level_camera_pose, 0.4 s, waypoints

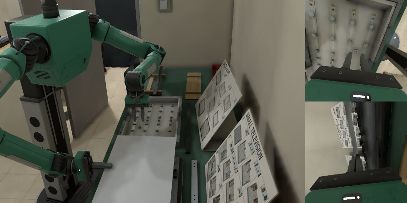R -204 741 927, 99 1 -10, -1 100 1, 2. L -108 758 1306, 0 100 -1, -99 0 10, 27. Base. Camera 814, -3 46 89, 100 5 0
R449685482599501490499600501002 L473690576500600499401500510027 B500500500

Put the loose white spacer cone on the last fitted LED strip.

R449685482599500490500600501000 L473699576500600499401500511027
